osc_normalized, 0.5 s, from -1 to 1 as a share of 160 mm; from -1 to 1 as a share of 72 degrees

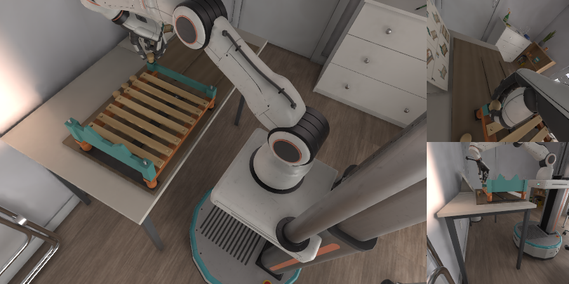R 721 -172 937, 1 1 -100, -58 -81 -1, 25, tips 20 42 177, 34 88 178, 9 89 178, -14 58 83, -31 58 75. Base. Camera 81 421 1617, 24 -48 -84, -83 -55 8

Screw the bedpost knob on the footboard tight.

[-0.002, -0.001, 0.001, -0.002, -0.006, 0.383, 0.48, -0.004, -0.049, 0.002, 0.000, 0.029, 0.001, 0.000, 0.039, 0.002, 0.000, 0.000, 0.000, 0.000, 0.000, 0.000, 0.000, 0.000, 0.000]
